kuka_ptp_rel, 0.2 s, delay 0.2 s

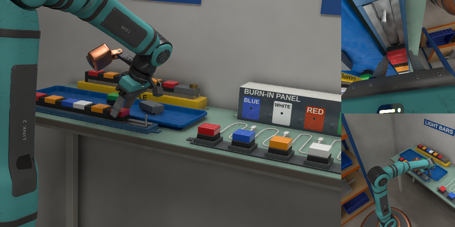R joints 6 -1 116 29 69 -104, 619 46 45, 2 46 -89, -100 6 1, 54. Camera -712 -676 453, 89 37 -26, 40 -92 5

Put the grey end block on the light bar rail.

PTP_REL {A1 0.22, A2 1.10, A3 -2.25, A4 0.35, A5 -1.06, A6 4.05}
GRIP(60.1)
